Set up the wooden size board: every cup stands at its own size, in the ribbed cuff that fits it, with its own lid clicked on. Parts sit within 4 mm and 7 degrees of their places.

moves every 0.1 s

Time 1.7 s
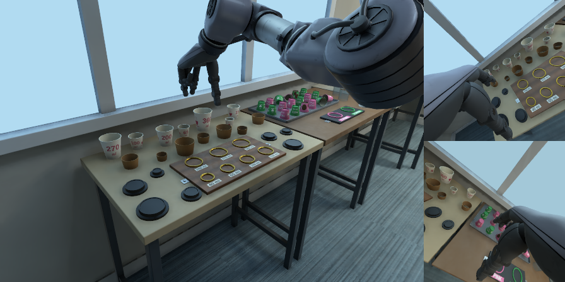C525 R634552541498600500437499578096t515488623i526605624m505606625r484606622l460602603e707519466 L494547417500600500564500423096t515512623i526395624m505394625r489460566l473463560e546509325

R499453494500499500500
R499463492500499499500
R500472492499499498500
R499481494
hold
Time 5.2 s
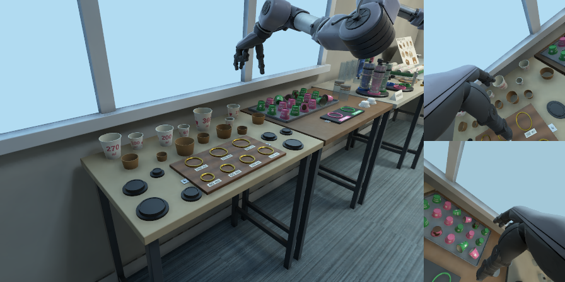C525 R676533626500600500436500577096t515488623i526605624m505606625r484606622l460602603e757510565 L535547505500600500564500423096t515512623i526395624m505394625r489460566l473463560e588509414

hold
R500502500 L500502500
R500508500e500508500 L500508500e500508500
R500516500e501516501 L500515500e499516500
R500522500e500522500 L500522500e501522500
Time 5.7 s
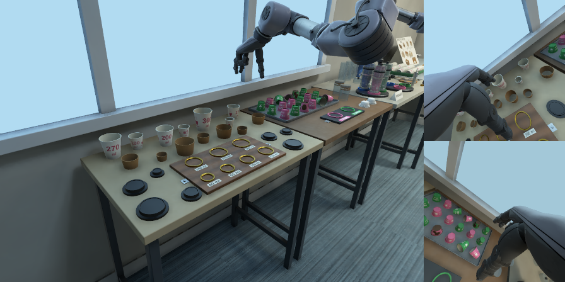C525 R676538626500600500436500577096t515488623i526605624m505606625r484606622l460602603e757513565 L536551505500600500564500423096t515512623i526395624m505394625r489460566l473463560e588512414

R500526500e497526495 L500527500e505526503
R500525500e498525496 L500525500e504525502
R500523500e499522499 L500522500e501522501
R500520500e500521500 L500520500e499521500
R500521500e500521500 L500521500e500521500
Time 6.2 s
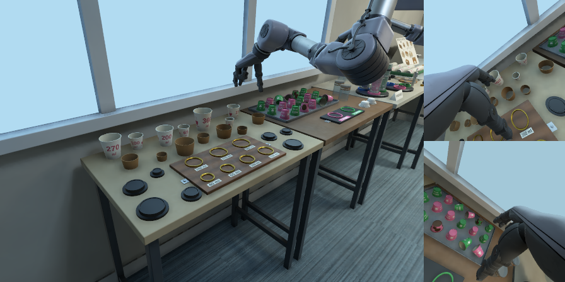C525 R676550626500600500436500577096t515488623i526605624m505606625r484606622l460602603e756526563 L536564505500600500564500423096t515512623i526395624m505394625r489460566l473463560e589525415

R500520500e500520501 L500520500e499520500
R500517500e502518503 L500517500e497518498
R500510500e504512506 L500510500e494512497
hold
hold
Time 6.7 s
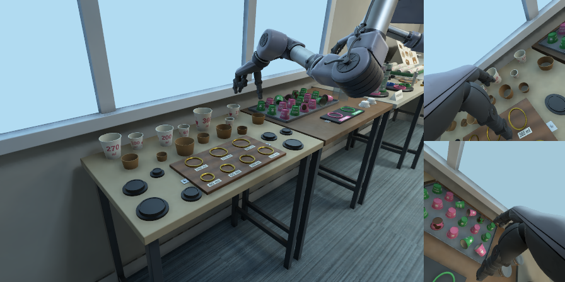C525 R676556626500600500436500577096t515488623i526605624m505606625r484606622l460602603e757533565 L535570505499600500564500423096t515512623i526395624m505394625r489460566l473463560e588532414

hold
L500501500
hold
L501499503500502500500t500497501i500503501m500503500
L503496507500505500500t500495501i500505501m500505500
L506497515500508500500m500505500
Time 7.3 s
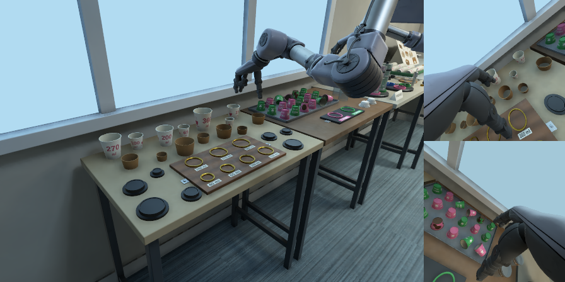C525 R676556626500600500436500577096t515488623i526605624m505606625r484606622l460602603e757533565 L536569506500600500561500421096t515510624i526397625m505396625r489460566l473463560e588533415

L508502525500513500500t500496501i500505500m500505500
L511509532500516500500t500497501i500501500m500501500
L512513534500518500500t500489502i500504501m500505500r500500498l500499499
L513515535500519500500t500497500i500501500m500502500r500501500l500499500
L513516535500519500500t500496501i500503501m500503501r500500499l500500499
